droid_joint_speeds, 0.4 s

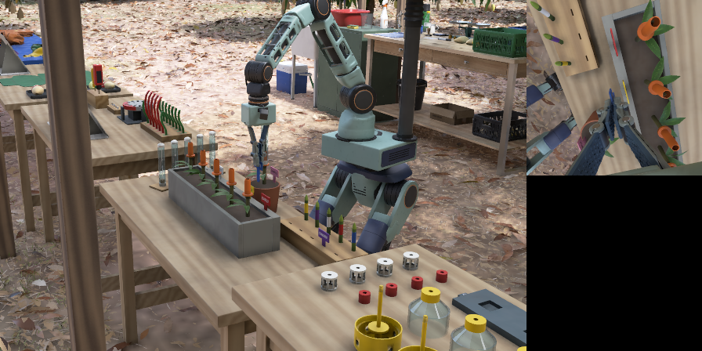R joints 28 26 34 104 -17 55 -61, 502 -5 938, 0 0 -100, 97 -26 0, 2. Torso joints 305. Camera 1863 1502 1550, -64 -70 -31, -74 67 1

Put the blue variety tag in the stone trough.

[0.41, 0.11, -0.03, -0.05, -0.06, -0.04, -0.41, 1.00, -0.002]
